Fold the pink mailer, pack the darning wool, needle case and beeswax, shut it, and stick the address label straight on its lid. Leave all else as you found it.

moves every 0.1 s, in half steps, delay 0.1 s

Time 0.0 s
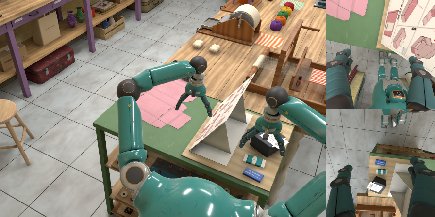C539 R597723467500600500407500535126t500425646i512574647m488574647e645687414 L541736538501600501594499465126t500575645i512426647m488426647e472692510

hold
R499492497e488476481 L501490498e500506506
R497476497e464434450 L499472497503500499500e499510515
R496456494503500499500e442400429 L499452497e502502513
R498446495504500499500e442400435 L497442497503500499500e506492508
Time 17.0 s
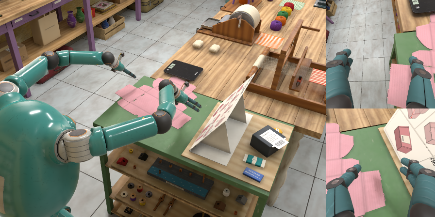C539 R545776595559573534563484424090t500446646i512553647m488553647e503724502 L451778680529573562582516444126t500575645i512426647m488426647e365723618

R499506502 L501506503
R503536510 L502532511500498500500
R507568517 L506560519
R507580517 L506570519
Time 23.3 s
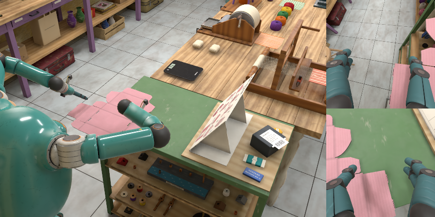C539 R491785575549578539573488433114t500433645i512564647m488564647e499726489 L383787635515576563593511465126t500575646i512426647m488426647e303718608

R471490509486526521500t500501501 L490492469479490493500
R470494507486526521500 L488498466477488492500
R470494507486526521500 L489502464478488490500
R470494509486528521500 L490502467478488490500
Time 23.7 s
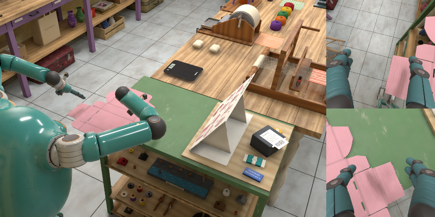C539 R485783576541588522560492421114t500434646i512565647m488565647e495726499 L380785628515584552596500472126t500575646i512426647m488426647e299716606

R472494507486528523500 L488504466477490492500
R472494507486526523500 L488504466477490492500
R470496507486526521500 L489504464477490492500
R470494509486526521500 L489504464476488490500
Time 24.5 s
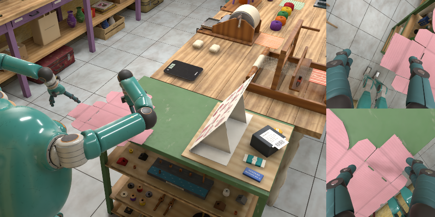C539 R471781579513599492527489404114t500434646i512565647m488565647e486727513 L375786612521595524598481491126t500575646i512426647m488426647e290712602

R472494507486526521500 L490502467478488490500e477492486
R471500505486526523500e482496521 L486506466477490492500
R473494505488526521500e485486518 L489502464478490490500
R473494505488526521500e483496518 L491504465476490490500
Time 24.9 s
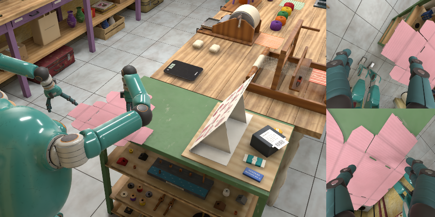C539 R465780580494598482511482402114t500434646i512565647m488565647e482726518 L373787605526596510596474503126t500575646i512426647m488426647e285710599

R472494507486528521500e483506518 L491504465476488490500
R470498507486526521500e484512516 L493506466477488492500
R473498505486526523500 L495506466477490492500
R473492505488526521500 L497504465478490490500
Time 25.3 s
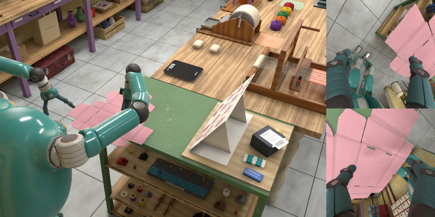C539 R457778581472593475493472404114t500434646i512565647m488565647e479728521 L372788596533594495593468518126t500575646i512426647m488426647e281709596

R473498505488526521500 L497508465477490492500
R471498505486526521500 L499508466477490492500
R473496505486528523500 L501510466478488490500
R473496505488528521500 L504510465476488490500
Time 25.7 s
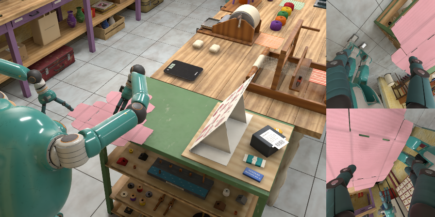C539 R451777582452584475479461410114t500434646i512565647m488565647e477731523 L371790588540590483589466531126t500575646i512426647m488426647e278709594

R472498503488526521500 L505510466476488490500
R472496503486526521500 L505510466478490490500
R473496505486526523500 L506512464477490492500
R471496505488526523500 L506512464477488492500
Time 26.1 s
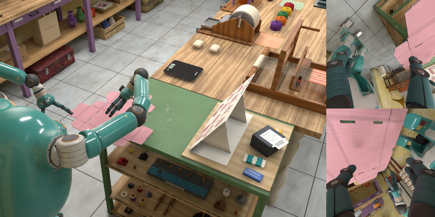C539 R445776583437575478470451418114t500434646i512565647m488565647e477735522 L372791582547584473584466542126t500575646i512426647m488426647e277711593

R472500503488526521500 L508510465478488490500
R472504503486526521500 L505510466478490490500
R473512504486526521500 L505512466478490490500
R478532503490520518500 L507512467477488492500
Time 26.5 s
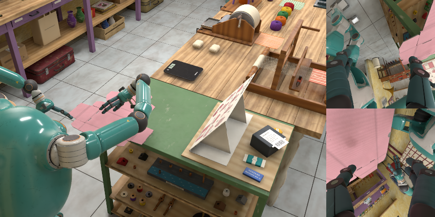C539 R438776584422561485464438430114t500434646i512565647m488565647e479742518 L374794574555575464578469554126t500575646i512426647m488426647e276713593

R487548502494514511500 L508510465477488492500
R491556501498506506500 L508510465478490490500
R498554499 L507510468478490490500
R500536500 L503508480
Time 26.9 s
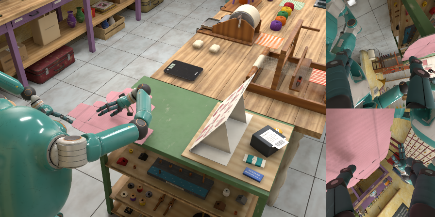C539 R435786585417555490464433435113t500435646i512565647m488565647e477749517 L376796566563565457571474565126t500575646i512426647m488426647e276718593

L500504494496498499500
Rt500493499
Rt500491498
Rt500490498
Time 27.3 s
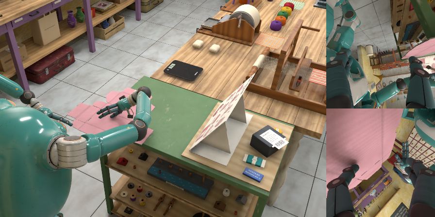C539 R436787586417556492463435434107t500441647i512565647m488565647e478749516 L376797564564563456570476568126t500575646i512426647m488426647e276719593

Rt500488497
Rt500487497 L501498503
Rt500486497
Rt500485497 L501498503
Rt500484496
Rt500483496
Rt500482496
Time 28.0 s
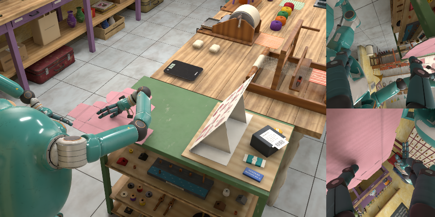C539 R436787585417556492463435434108t500439646i512565647m488565647e478749516 L376797564564563456570476567126t500575646i512426647m488426647e276719593

Rt500481495 L513516494501500496500
Rt500480495 L533548478506500494500
Rt500480494 L546562471510498491500e554552540
Rt500480494 L547552480508498490500e562536541
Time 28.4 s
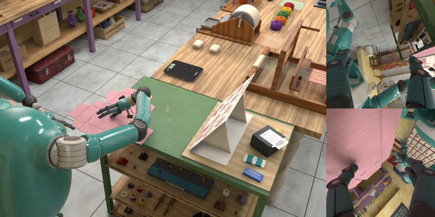C539 R435787585417556492463435434110t500438647i512565647m488565647e478749516 L382805560567561458568470567126t500575646i512426647m488426647e282726598

Rt500479493 L541540491506500494500
Rt500478493 L531514509503500499500
Rt500477492 L522478527499500504500
L513450530494500506500
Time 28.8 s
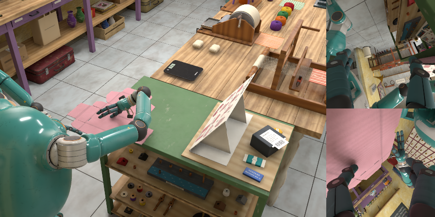C539 R435786585417556492463435433112t500435646i512565647m488565647e478749516 L389807561568561459568469566126t500571648i512426647m488426647e291728603

Rt500477492 L511430529490500509500t500503498
L516428533490500511500t500506497
L525434545489502513500t500509496
L533446558487502513500t500513494
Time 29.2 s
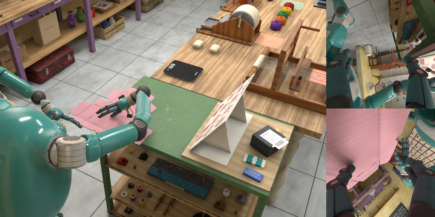C539 R435786586417556493463436432118t500430645i512565647m488565647e478748516 L391794566563563454570480568122t500565649i512426647m488426647e289722602

Rt500485494 L538460566487500513500t500516493
R499532489497500497500t500487494 L530478553490498509500t500517493
R497538484506502489500t500489495 L516492527t500515493
R495540479511502487500t500489495 Lt500511495
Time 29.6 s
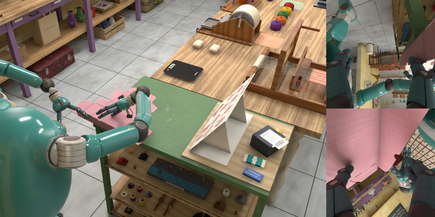C539 R435787585420560497460443428119t500429644i512565647m488565647e481749512 L396789575558564450571489569126t500576645i512426647m488426647e293721604

R495540479513500487500t500490496 L502498507t500509496
R496540480513500487500t500492497
R496540480513502486500t500494498 Lt500506497
R496540480513502486500t500496499 Lt500505498
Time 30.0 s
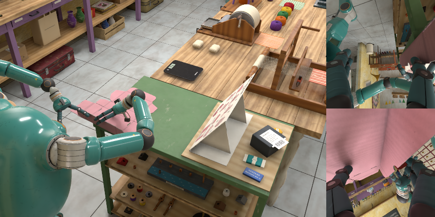C539 R433790582427568510455463419122t500426643i512565647m488565647e487752503 L396789575558564450572489569126t500579644i512426647m488426647e293721604

R496538480513502487500t500498500 Lt500504498
R499530485505502493500t500501501 Lt500503499
R503524491494502498500t500504502
Rt500507503 Lt500502499
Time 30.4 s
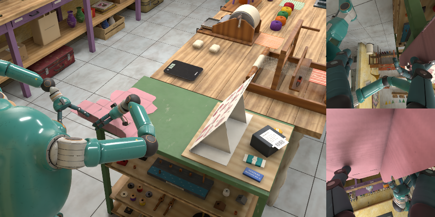C539 R432793581432571518453477415124t500424642i512565647m488565647e490753498 L396788575558564450571489569126t500577645i512426647m488426647e293721604

Rt500508503
Rt500510504 L499500504
Rt500512504 L475512506500506500500t500503499
Rt500513504 L445526511497512501500
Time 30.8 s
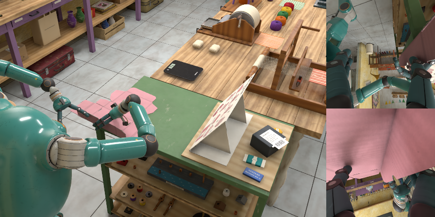C539 R432793581432571519453477415122t500425643i512565647m488565647e490753498 L394789575557564449573489568126t500576645i512426647m488426647e292722604

Rt500514504 L430526525497510503500
Rt500515504 L430518537497504503500t500501499
Rt500512504i500501500m500501500 L449504550497502503500t500500499
Ri500496501m500497501 L473492559497500503500t500499500
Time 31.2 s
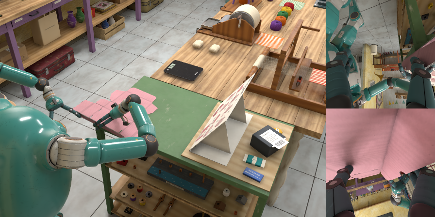C539 R432793581432571519452477415120t500428644i512566647m488565647e490753497 L380793583554564445576492565126t500578644i512426647m488426647e285721600

Rt500514504i500492502m500493502 L513482555t500498501
Rt500518504i500489502m500490502 L548478546
L571478522
Rt500516503 L577484499
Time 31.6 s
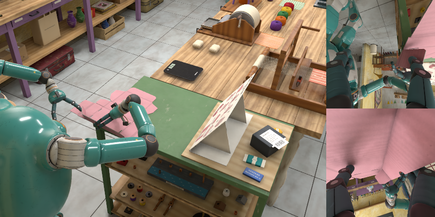C539 R432793581433571519452477415108t500433646i512560648m488557649e490753497 L388789591553564445576493565126t500574646i512426647m488426647e291723603

Rt500511502i500496500m500499499 L570496469
Rt500507501i500498500m500502499 L555504451e541506516
Rt500505501i500500499m500503499 L519502481
Ri500499500m500502499 L481494530
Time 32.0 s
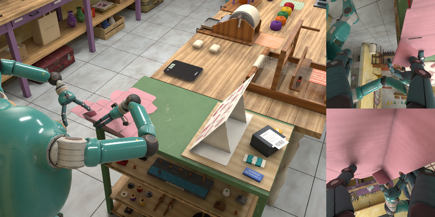C539 R432793581432571519452477416106t500435646i512559647m488557648e490753497 L399788585553564445576493565126t500576645i512426647m488426647e299724606

Rt500505501i500499500m500502499 L451498551
Rt500505500 L438502544
Ri500499500 L456502555494494506500
L487500574487488513500t500499500
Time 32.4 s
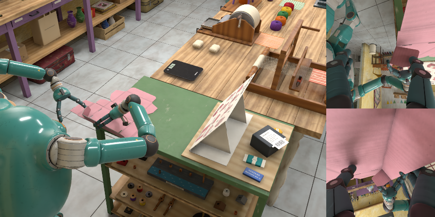C539 R432793581433571519452477416108t500434645i512560647m488559647e490753497 L388788596553564445574495567126t500576645i512426647m488426647e292723604

Rt500505501 L515498590483484518500
Ri500499500 L531496595483484519500
Rt500504501i500499500m500501499 L538506591482482521500
L543520583481482523500
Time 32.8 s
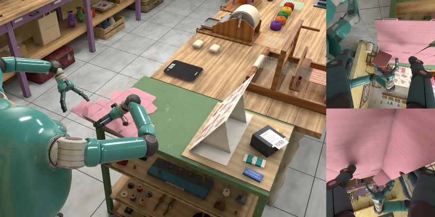C539 R432793581432571519452477415108t500434644i512560647m488559647e490753497 L393787616551564443565514575126t500575645i512426647m488426647e305727608

L550536568481482523500
L558550554481482523500
L560542521486488516500
Ri500499500 L562520486493494508500e554510502
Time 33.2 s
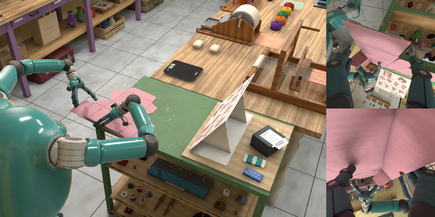C539 R432793581432571519452477415109t500434644i512560647m488560646e490753497 L405795626548564440553534578126t500575645i512426647m488426647e326735610

L544482477
L524446485
R500518494 L527432484
L539442473
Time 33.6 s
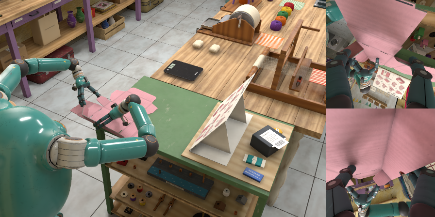C539 R432793581433571519452477416109t500434644i512560646m488560646e490753497 L412787621548564440551534579126t500575645i512426647m488426647e327730611

L552462465
L561482460
L561512458
L555532462
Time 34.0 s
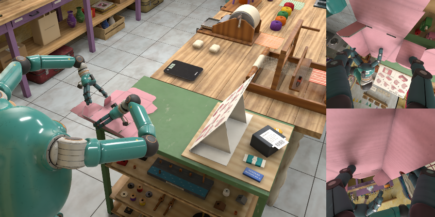C539 R432793581432571519452477416109t500434644i512560646m488560646e490753497 L424783613548564440552534579126t500575645i512426647m488426647e333728611

L520516486t500500501
L480482514
L454470535
L446482539
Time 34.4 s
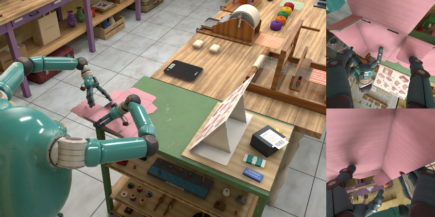C539 R432793581432571519452477416109t500434644i512560646m488560646e490753497 L421781615549564440552534579126t500575646i512426647m488426647e331728611

L446500541
L446512541t500500499
L439518540506502494500e465500498
L431518542513506486500
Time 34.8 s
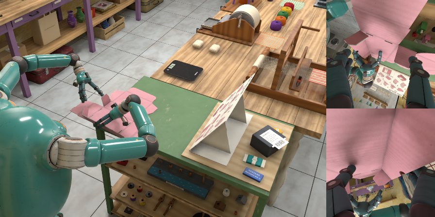C539 R432793581432571519452477415109t500434644i512560646m488560646e490753497 L410783622549564441553532579126t500575646i512426647m488426647e325728611

L426516542518508479500
L429518539518508479500
L453510526513504486500
L482504511
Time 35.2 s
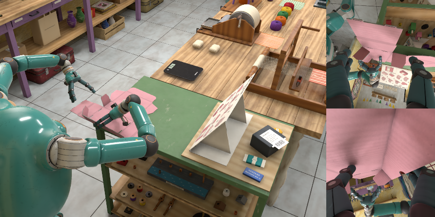C539 R432793581432571519452477416109t500434644i512560646m488560646e490753497 L396786630555564446560514579126t500575645i512426647m488426647e313729610

hold
hold
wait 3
L502504501
hold
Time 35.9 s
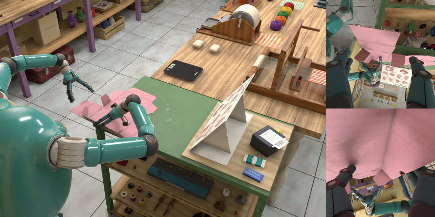C539 R432793581432571519452477416109t500434644i512560646m488560646e490753497 L396786630556564447560514579126t500575645i512426647m488426647e313729610

hold
hold
R501518492 L500500500 B501500500
R498518487 L498500495 B503500500
R494518481 L493500489 B507501500
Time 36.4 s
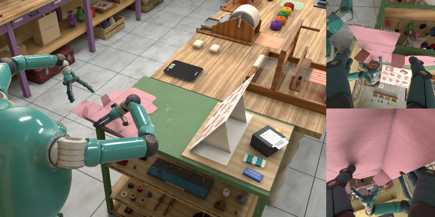C539 R432793580432571519452477415109t500433644i512560646m488560646e490753497 L396786630556564447560514579126t500575645i512426647m488426647e313729610

R491518476 L493502485 B510501500
R491518476 L493502483 B511501500
R493518477 L493502485 B510501500
R496518482 L494500487 B507501500
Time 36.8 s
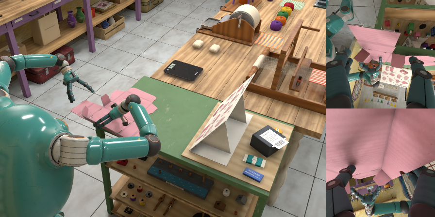C539 R432793581432571519452477415109t500434644i512561646m488560646e494753498 L396786630555564447560514579126t500575645i512426647m488426647e311728613

R498518487
hold
hold
hold
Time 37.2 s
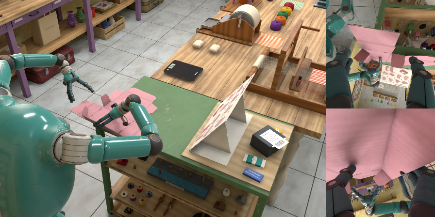C539 R432793580432571519452477415110t500433644i512561646m488560646e494753498 L396786630556564447560514579126t500575645i512426647m488426647e310727614

hold
R502500501500500500500 L495508513503500497500t500496500i500503500m500503500
L489516526505502493500t500487500i500512500m500512500
Ri500499500 L485520531505502493500i500512500m500512500
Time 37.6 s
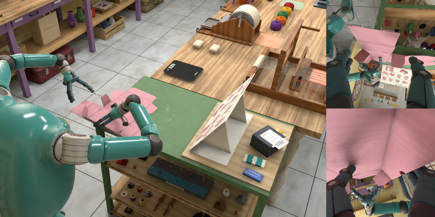C539 R432793580433571520452479415107t500436645i512560646m488560646e495753498 L395787632556564447560512579126t500573645i512428647m488428647e310729614

Rt500497500i500505500m500505500 L484520533506502494500t500489500i500511500m500511500
L485522531507502492500t500493500i500511500m500511500
Rt500497500 L486522529505502491500t500494500i500511500m500511500
L485522531505502493500t500495500i500510500m500510500
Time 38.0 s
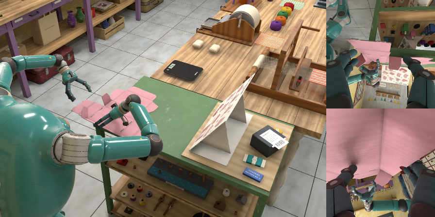C539 R432793581432571519452477415112t500435645i512564646m488564647e494753498 L392791639559562449562505578099t500559646i512443647m488443647e312733614

L486520529506502494500t500495500i500504500m500504500
L492514518t500493500i500503500m500503500
Lt500500501i500503500m500503500
L500502500500500500500t500490501i500512500m500512500
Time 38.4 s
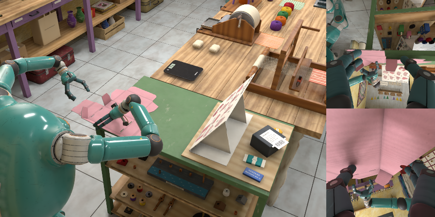C539 R432793581432571519452477415114t500434645i512565646m488564646e494753498 L390794644561562450563500578086t500553646i512450647m488450647e314735614

L501508498t500497500i500501500m500501500
L506546496t500490500i500506500m500506500
L516580491t500501499i500495500m500495500
L531570479
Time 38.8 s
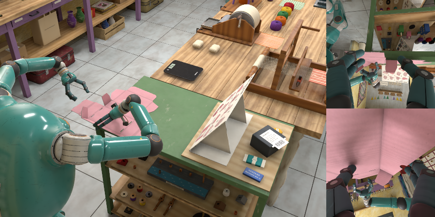C539 R432793580432571519452477415113t500434645i512565646m488564646e494753498 L391803643561562450563500577073t500546646i512456647m488456647e317740613

R500502500 L544528471
L537478473
L526442481
L520422486
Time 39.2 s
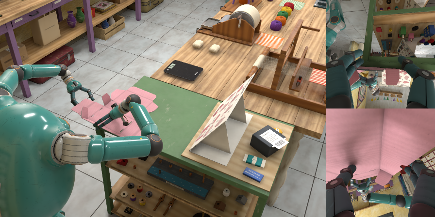C539 R432793581432571519452477415113t500434645i512565646m488564646e494753498 L399801638561562450563500577081t500549646i512452647m488451647e317739614

L522420484
L528422480e492452504
L534434474
L543486468m500500499
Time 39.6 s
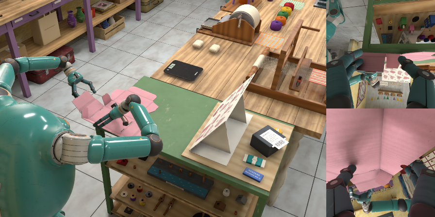C539 R432793581432571519452477415113t500434645i512565646m488564646e494753498 L404786634561562451563500578081t500549646i512452647m488452647e314729614

Rt500499500 L545540469
L531542479
hold
hold
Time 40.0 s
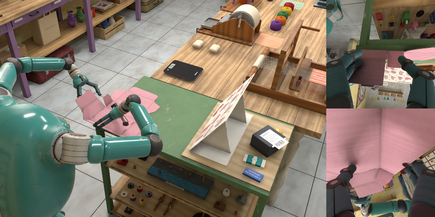C539 R432793581433571519452477415113t500434645i512565646m488564646e494753498 L411790629561562450563500577081t500549646i512452647m488451646e318732615

hold
L513516494494502506500
L525532490488506511500m500500501
L530538487487508513500
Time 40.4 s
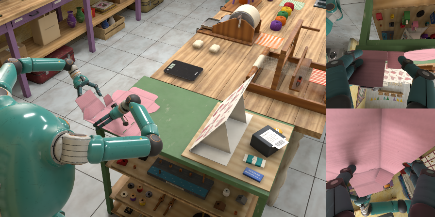C539 R432793580433571519452477415114t500434645i512565646m488564646e494753498 L413793627557562446565506576081t500549646i512452647m488451646e323735615

L528538486487508513500
L532534486489512513500
L536528487492518510500m500501500
L534510488497524501500
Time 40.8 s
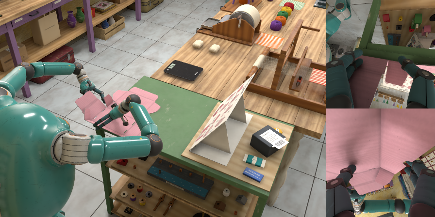C539 R432793581433571519452477415114t500434645i512565646m488564646e494753498 L419799624548561437570517570081t500549646i512452647m488451647e340741613

L524492491503526492500
L507470492505518487500m500501500
L493460489503510484500m500501500
R498504499 L483460481500504487500
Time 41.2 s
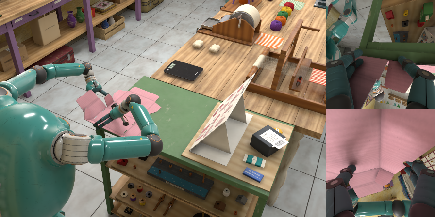C539 R433792581433571520452478415113t500434645i512565646m488564646e494753498 L422797622542560431580511559080t500549646i512452647m488453647e344740613

L484462473
Rt500497500 L484464467496500499500
Rt500494500 L487466464496500501500m500499500
Rt500492499 L493478470t500492501
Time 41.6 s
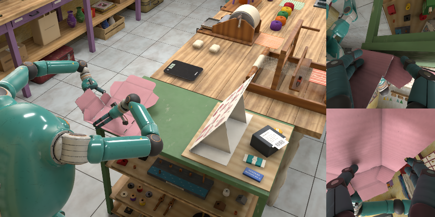C539 R432791581433571521452480415108t500440646i512567646m488564646e495752497 L417791618544559432580510560087t500557645i512452647m488453647e333736615

Rt500489498i500498501 Lt500489501m500498500
Rt500487498i500497501 Lt500486501
Rt500485497i500496501 Lt500485501
Rt500484497 Lt500484501m500498500
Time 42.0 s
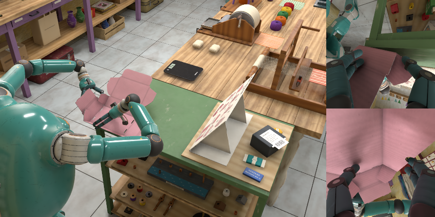C539 R432791580433571521452480415107t500442647i512567646m488564646e495752497 L416789617544558432579511561088t500557645i512452647m488453647e331735615

Rt500483496i500496501 Lt500483501m500497500
Rt500482495i500496501 Lt500483500
Rt500481495 Lt500483500
Rt500480494i500496501 Lt500483499
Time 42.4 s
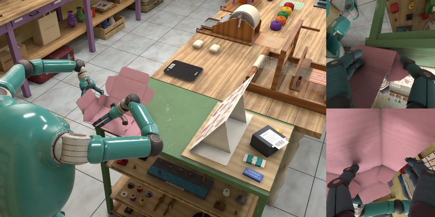C539 R432791580433571520452479415108t500440647i512566646m488564646e495753497 L417789616544558432579511561085t500553645i512452647m488451647e331735615

Rt500480494 Lt500483499
Rt500480494i500496502 Lm500499499
Rt500482494
Ri500495502 Lt500487500
